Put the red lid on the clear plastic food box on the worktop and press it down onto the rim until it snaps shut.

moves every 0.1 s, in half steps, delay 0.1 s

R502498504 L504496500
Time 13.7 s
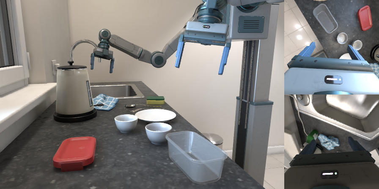C511 R442524568493594467583524551110e529508595 L541509401476595479409486540110e635449373

R502504504 L504502500e502512501
R502518504e498518499 L504516500e500526500
R502536501e498536499 L506534501e500544500
R502552501e498550499 L506552501e502566501
R502560501e498556499 L503558502e502576504
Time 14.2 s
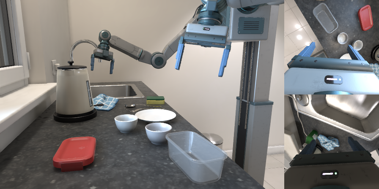C511 R442528569494594467583523551110e529513595 L541513401476595479409486540110e635454373

R501556503e498556499 L503554502e500562500
R502540504e498544499 L503538502e498544499
R502520504 L504520500
hold
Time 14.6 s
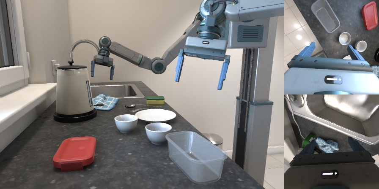C511 R442536568494594467583523551110e529520595 L541521401476595479409486540110e635462373

hold
L506498501
R502500501
hold
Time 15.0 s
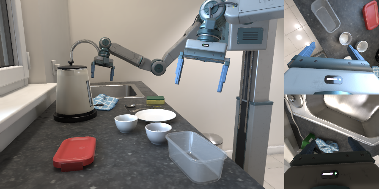C511 R442536569494594467583523551110e529521595 L541522401476595479409486540110e635462373

hold
L475502499516492508500
L441508497534484513500
L405512495548476517500
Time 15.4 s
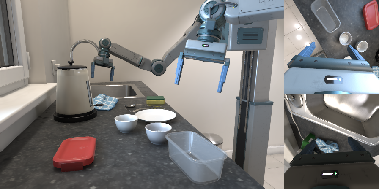C511 R442537569494594467583523551110e529521595 L539522401475595482409484538110e635468374

L380512493552476517500
L365512496549478515500
L357512498543482510500
L355512501535484504500
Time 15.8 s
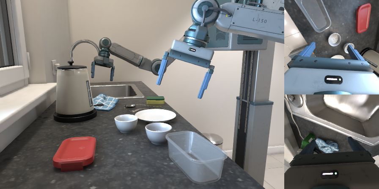C511 R442537568494594467583523551110e529521595 L521524399468595504407468519110e622501385

L356512502524484498500
L360514504517484491500
L362518504509480485500
L366524506500478477500
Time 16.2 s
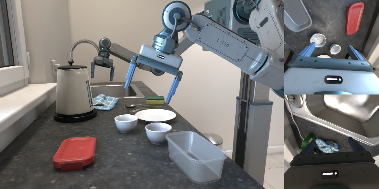C511 R442537569494594467583523551110e529521595 L499527399468594515406467507110e593517401

L367530509491474472500
L372534512478470466500
L378538513466468463500
L391538511453468462500
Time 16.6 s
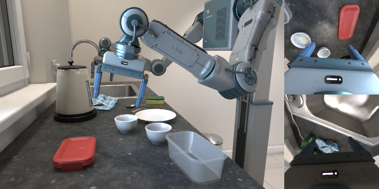C511 R442537568494594467583523551110e529521595 L478532399481598508402482494110e564516421

L403534510443472463500
L419526507434480470500
L430518504431490475500
L442510503434498481500
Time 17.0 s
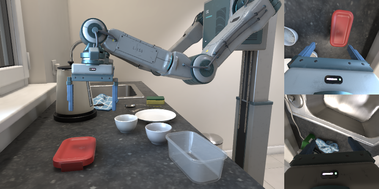C511 R442537569494594467583523551110e529521595 L462538401501598480402497483110e544508439

L453502500443504487500
L469498500458504491500
L485496498
hold
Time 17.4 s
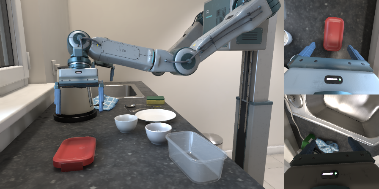C511 R442537569494594467583523551110e529521595 L455539401507589455401500484110e539504448

hold
hold
hold
hold
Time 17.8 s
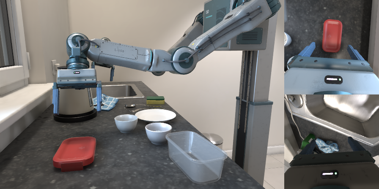C511 R442537569494594467583523551110e529521595 L454539401508587451401500484110e538504449

hold
L504494500
L507494500
L507494500
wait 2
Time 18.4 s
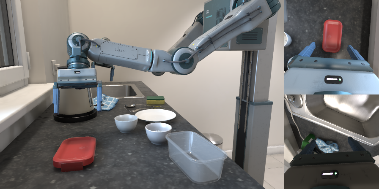C511 R442537569494594467583523551110e529521595 L455539401508587451401500484110e538504449

hold
L504524486497500501500
L503552472494500499500
L506580455491502499500
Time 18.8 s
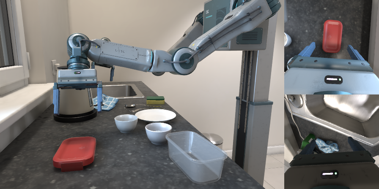C511 R442537569494594467583523551110e529521595 L455540400508586450401500484110e538504449

L507594446
L508592444496502500500
L509582450497500501500
L508562460497500501500
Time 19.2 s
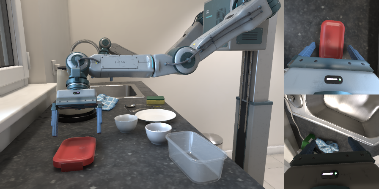C511 R442537569494594467583523551110e529521595 L455556391508584447401500485110e538502445

L509546470
L508526484
hold
hold
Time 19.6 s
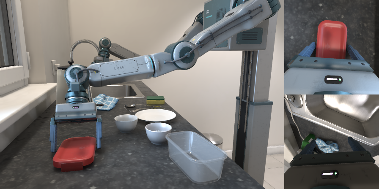C511 R442537569494594467583523551110e529521595 L456562387508584446401500485110e537499444

L504498500500500500474
hold
hold
hold
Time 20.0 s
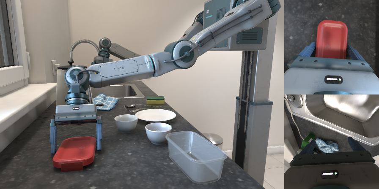C511 R442537569494594467583523551110e529521595 L456563387508584446401500485097e536498443

L505494503
hold
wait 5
L507494504
hold
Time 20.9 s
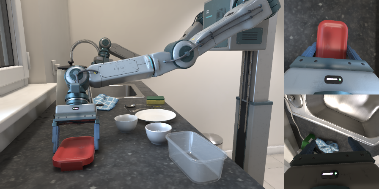C511 R442537569494594467583523551110e529521595 L456563387508584446401500485097e537499444

hold
hold
hold
R502496501 L506494501
R502488501e497488498 L506486501e496484500
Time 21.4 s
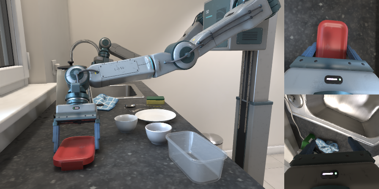C511 R442537569494594467583523551110e529521595 L456563387508584446401500485097e537499444

R502470501e497470498 L506470501e496468500
R503450502e496454500 L506450501e496452500
R503434502e494442499 L506434501e498444499
R504434500e494440499 L506430501e497440501
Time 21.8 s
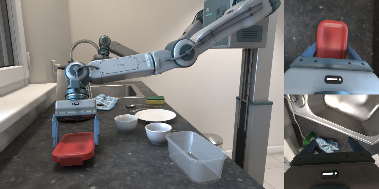C511 R442531569494594467583523551110e528516595 L456557387508584446401500485097e537496444

R504436500e495440497 L506434501e496438500
R503442499e497440498 L506440501e493434500
R502450501e499442497 L504450500e491428499
R502466501e501454498 L503464502e490436501
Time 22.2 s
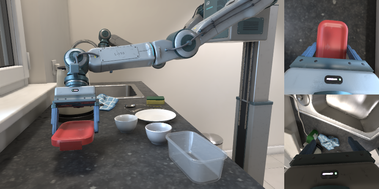C511 R442522569494594467583524551110e528507595 L456548387508584446401500485097e538487444

Le490454501
hold
R502496501
hold
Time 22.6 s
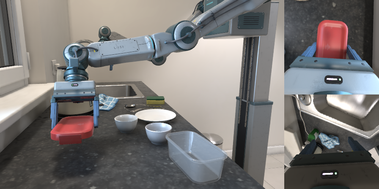C511 R442520569494594467583523551110e529504595 L456546387508584446401500485097e537483444

hold
hold
L515472498
L527452493
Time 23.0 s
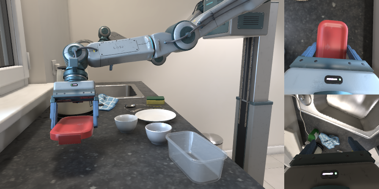C511 R442520569494594467583523551110e529504595 L456546387508584446401500485097e537484444

L559444479502496501500
L592450467502494501500
L623468455502492501500
L640480449504490500500
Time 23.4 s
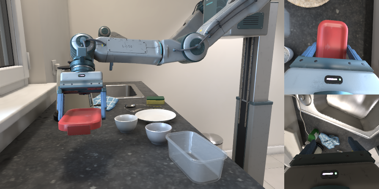C511 R442520569494594467583523551110e529504595 L467538383509585447402499483097e549497440

L647490446504488500500
L648494444504486500500
L649500447504486500500
L647502446504486500500
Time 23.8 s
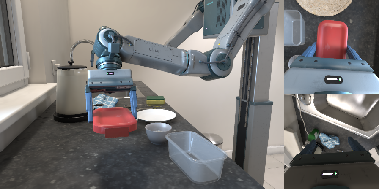C511 R442520569494594467583523551110e529504595 L489538375511586450403499476097e568509429

L643504448504488500500
L635504450504490500500
L616504458503492499500
L593502465503494499500
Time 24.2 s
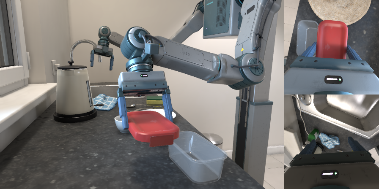C511 R442520569494594467583523551110e529504595 L509539367513587452404499471097e587512417

L561500480
hold
L513498498
hold
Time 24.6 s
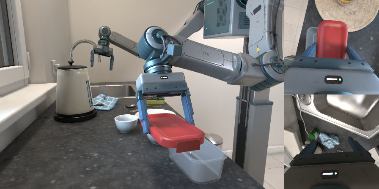C511 R442520568494594467583523551110e529504595 L517539364514587453405500470097e594511412

hold
hold
hold
hold
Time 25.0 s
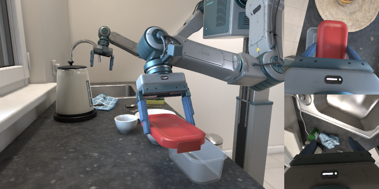C511 R442520568494594467583523551110e529504595 L517539364515587453405500470097e595511412

hold
L499498502
hold
hold
hold
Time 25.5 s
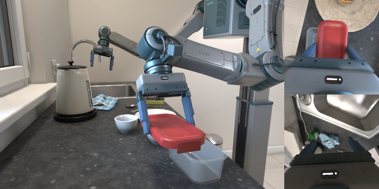C511 R442520568494594467583523551110e529504595 L517539364515587453405500470097e594511412

hold
L519496507
L536498510501500498500
L556500515506500494500
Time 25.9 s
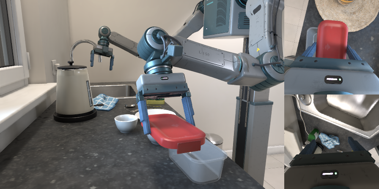C511 R442520569494594467583523551110e529504595 L518540364515587453405500470097e596512412

L565502516511500490500
L565508516515500486500
L555516514516500484500
L538522514513500487500
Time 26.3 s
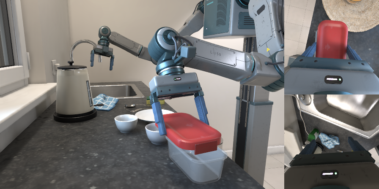C511 R442520569494594467583523551110e529504595 L528541366520589459405507470097e603511408

L526526511508500491500
L517528510
L511528509
L510522506
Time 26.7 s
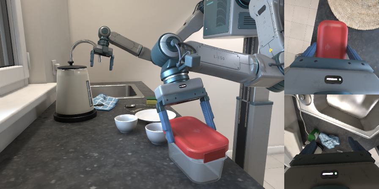C511 R442520568494594467583523551110e529504595 L531546368524590462405512470097e605512409

L510516506
L513510505
L514504508501500503500
L512502507499500509500
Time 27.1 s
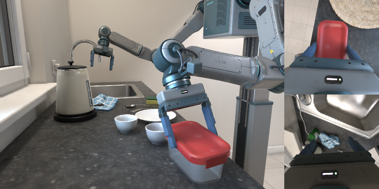C511 R442520568494594467583523551110e529504595 L532549368523590462405512470097e607512409

L508502507497498517500
L503502511495498520500
L501502514496498519500
L499502513493500512500
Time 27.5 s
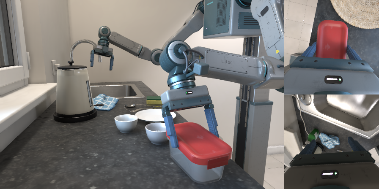C511 R442520568494594467583523551110e529504595 L533549370516591461405503470097e613512408

L498504511489500503500
L499510506487500499500
L500514504488500497500
L501516503489500498500
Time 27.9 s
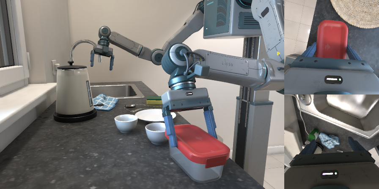C511 R442520569494594467583523551110e529504595 L532551371515588456405500469097e613515411

L503516502494500499500
L503518502
L503520502
hold
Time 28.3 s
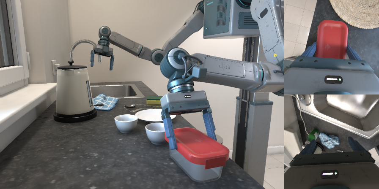C511 R442520569493594467583524551110e529504595 L532552370515587453405500470097e612516412

hold
hold
R499498497
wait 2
L503508502
L503502502503500499513
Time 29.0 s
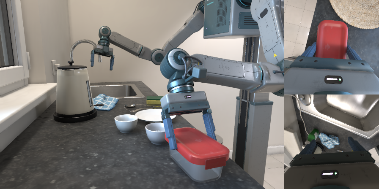C511 R442520569494594467583524551110e528504595 L532552370515586452405500469097e612516413

L503500502
hold
hold
L503496502503500499500
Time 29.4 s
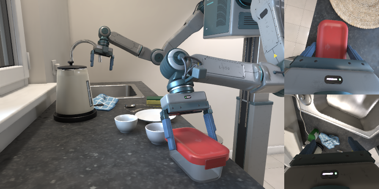C511 R442520568494594467583523551110e528504595 L532553371515587453405500469110e613516413

hold
L503492502
L497474501502500501500
L491450499505500503500
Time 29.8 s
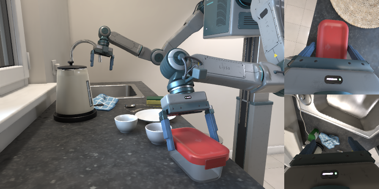C511 R442520568494594467583523551110e529504595 L533552371516587453405501469110e613516412

L477424500513500505500
L465406500521500508500
L453400500527500509500
L446406500532500510500
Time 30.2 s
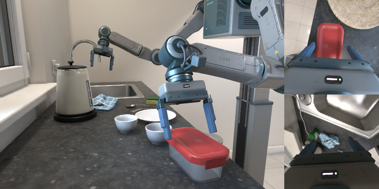C511 R442520568494594467583523551110e529504595 L530543370514590458405500469110e610512408

L449420500530500509500
L455436501525500508500
L471458501517500506500
hold
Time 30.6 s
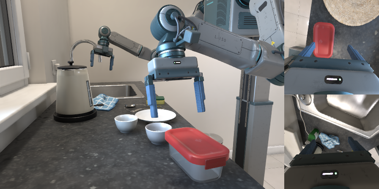C511 R442520568494594467583523551110e529504595 L522531370509596473405501469110e602505402

L496488502
hold
hold
hold
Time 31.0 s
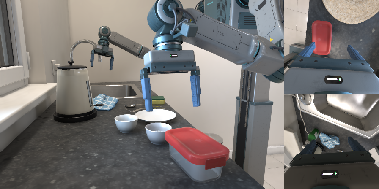C511 R442520568494594467583523551110e529504595 L519528370508597477405500470110e600503401

hold
hold
hold
hold
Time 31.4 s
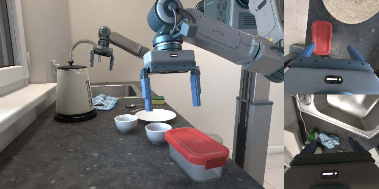C511 R442520568494594467583523551110e529504595 L519528370508597477405500470110e599503401

hold
hold
hold
hold
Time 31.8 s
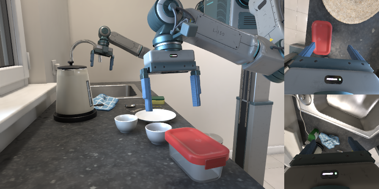C511 R442520568494594467583523551110e529504595 L519528370508597477405500470110e600503401

done
